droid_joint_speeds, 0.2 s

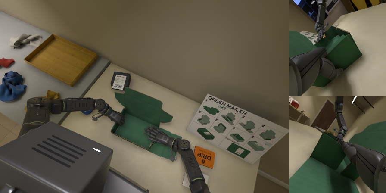R joints 20 33 -57 73 124 -50 -103, 369 -55 27, -7 53 -85, 8 85 52, 23, tips 40 90 62, 23 121 81, 4 129 86, -15 122 82, -33 103 72. L joints 28 54 -73 89 112 -37 -91, 356 187 18, 2 -14 -99, -4 99 -14, 4, tips 13 -29 103, 17 -46 103, 4 -47 103, -10 -47 101, -24 -48 91. Torso joints 850. Base. Camera 141 -112 1036, 41 22 -89, 48 -88 1

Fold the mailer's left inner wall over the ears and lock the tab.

[-0.02, 0.03, 0.01, 0.05, 0.00, 0.01, 0.00, 0.71, 0.000, 0.000, 0.000, 0.000, 0.000, 0.000, 0.000, 0.000, 0.000, 0.000, 0.000, 0.000, 0.000, 0.000, 0.000, 0.09, 0.13, -0.07, 0.26, -0.22, 0.10, 0.31, 1.00, 0.000, 0.000, 0.000, 0.000, 0.000, 0.000, 0.000, 0.000, 0.000, 0.000, 0.000, 0.000, 0.000, 0.000, 0.000, 0.000, 0.000, 0.000, 0.00]
